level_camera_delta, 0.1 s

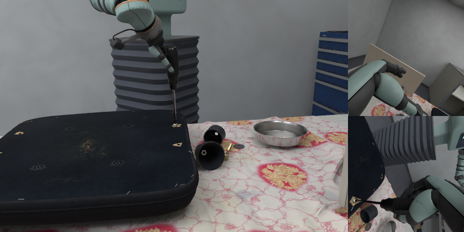R -13 118 812, 50 86 1, 0 -1 100, 26, tips 12 20 104, 18 58 105, 4 59 104. L 417 -221 1152, -70 30 -65, -69 -3 72, 81, tips 13 10 103, 18 -89 104, 3 -89 105. Camera 354, -1 29 96, 100 4 0

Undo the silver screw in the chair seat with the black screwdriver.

R500493500500503500485t504524492i499485495m500491497 L499499501500500500500
